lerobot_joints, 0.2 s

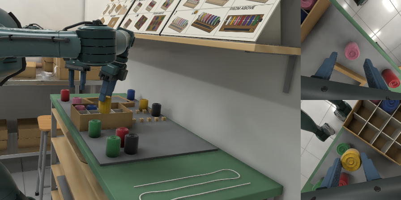R joints 93 20 -89 91 -73 89 -76, 420 -12 151, -22 14 -97, 55 84 0, 41. L joints 89 78 -87 128 -88 92 -89, 340 310 123, -1 0 -100, -65 76 1, 57. Torso joints 386. Base. Camera 274 -961 369, 30 93 -22, 95 -29 9
{"right_j1.pos": 93.1, "right_j2.pos": 20.2, "right_j3.pos": -88.6, "right_j4.pos": 90.9, "right_j5.pos": -72.6, "right_j6.pos": 88.9, "right_j7.pos": -75.9, "right_grip.pos": 37, "left_j1.pos": 89.4, "left_j2.pos": 77.7, "left_j3.pos": -87.4, "left_j4.pos": 127.9, "left_j5.pos": -88.4, "left_j6.pos": 92.1, "left_j7.pos": -89.1, "left_grip.pos": 52, "t1.pos": 386.3, "forward.pos": 0.0, "left.pos": 0.0, "turn_left.pos": 0.0}

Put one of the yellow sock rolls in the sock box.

{"right_j1.pos": 92.9, "right_j2.pos": 11.9, "right_j3.pos": -88.5, "right_j4.pos": 83.7, "right_j5.pos": -73.5, "right_j6.pos": 87.0, "right_j7.pos": -70.6, "right_grip.pos": 29, "left_j1.pos": 89.0, "left_j2.pos": 83.7, "left_j3.pos": -86.4, "left_j4.pos": 125.4, "left_j5.pos": -88.3, "left_j6.pos": 93.0, "left_j7.pos": -97.6, "left_grip.pos": 52, "t1.pos": 386.4, "forward.pos": 0.0, "left.pos": 0.0, "turn_left.pos": 0.0}
